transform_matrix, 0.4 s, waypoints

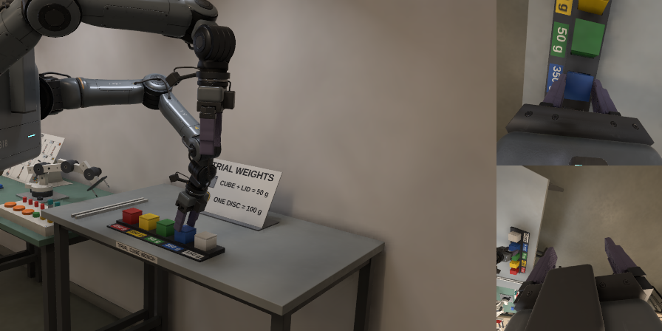R 591 -152 419, 0 0 -100, 0 -100 0, 94. L 445 343 67, -28 19 -94, 56 83 0, 49. Base. Camera 735 -1187 595, -6 98 -20, 100 7 5
right matrix: 1.000 0.000 -0.001 0.591 0.000 -1.000 0.001 -0.152 -0.001 -0.001 -1.000 0.419; gripper: 0.094
left matrix: -0.780 0.558 -0.284 0.445 0.524 0.830 0.193 0.343 0.343 0.001 -0.939 0.067; gripper: 0.049
base: 0.000 0.000 0.000

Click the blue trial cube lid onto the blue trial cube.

right matrix: 1.000 0.000 -0.001 0.591 0.000 -1.000 0.000 -0.152 -0.001 0.000 -1.000 0.419
left matrix: -0.780 0.557 -0.286 0.444 0.523 0.831 0.192 0.344 0.344 0.000 -0.939 0.067; gripper: 0.065
